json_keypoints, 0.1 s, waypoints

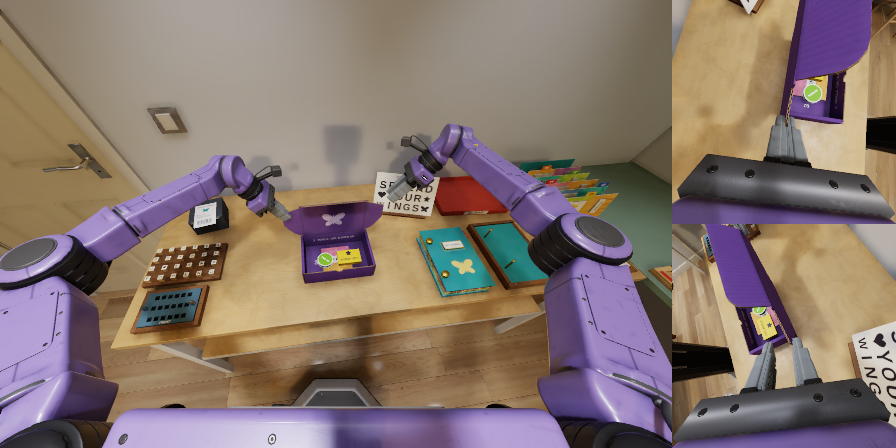R 637 -173 1034, -8 61 -79, 98 -11 -19, 26. L 598 158 981, 6 -53 -85, -99 -12 0, 2. Base. Head 0 50. Camera 127 0 1501, 64 0 -77, 0 -100 0
{"right": {"points": [646.4, -245.9, 1128.5, 614.3, -170.4, 1038.0, 659.1, -175.6, 1029.4]}, "left": {"points": [590.4, 221.6, 1082.6, 586.8, 156.9, 981.0, 608.5, 159.5, 980.9]}, "base": [0.0, 0.0, 0.000], "head": [0.000, 0.874]}

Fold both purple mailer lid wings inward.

{"right": {"points": [643.3, -225.0, 1114.0, 612.9, -164.6, 1012.3, 658.5, -159.4, 1012.1]}, "left": {"points": [591.2, 222.3, 1082.3, 587.4, 157.6, 980.8, 607.5, 159.8, 980.7]}, "base": [0.3, 0.0, 0.001], "head": [-0.002, 0.874]}
